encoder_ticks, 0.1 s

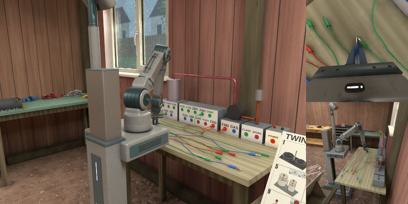R joints -14 47 17 119 -1 -13 -25, 507 289 15, 33 38 -86, 75 -66 0, 12. Torso joints 569. Base. Camera -765 -890 522, 71 67 -19, 68 -73 -2
1883,2588,2241,3405,2042,1899,1761,12,569,0,0,2048

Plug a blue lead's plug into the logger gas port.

1886,2588,2242,3404,2041,1904,1761,0,569,0,0,2048
